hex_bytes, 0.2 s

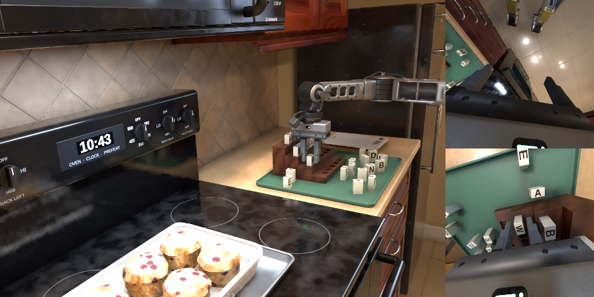R 254 397 1142, 0 100 0, -83 0 55, 29. L 547 194 785, 0 100 0, 25 0 -97, 110. Camera 470, -2 29 96, 100 6 0

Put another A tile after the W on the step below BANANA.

7FF8007D0800800800BD4800800800800800800000
